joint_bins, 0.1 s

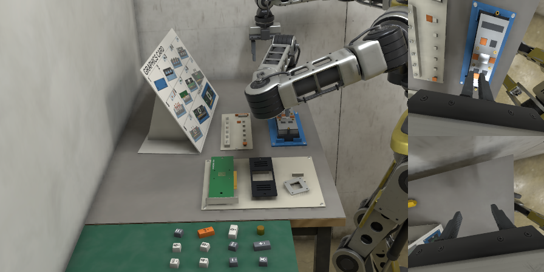R joints 94 32 -98 67 -85 85 -83, 560 -214 121, 0 0 -100, -88 -48 0, 67. L joints 67 39 -76 122 -106 99 18, 347 116 78, 0 0 -100, -88 -47 0, 12. Torso joints 435. Base. Camera -186 1391 722, 48 -75 -46, -86 -51 -7

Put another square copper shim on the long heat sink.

128 128 128 128 128 128 128 154 128 128 128 128 128 128 128 0 128 128 128 128
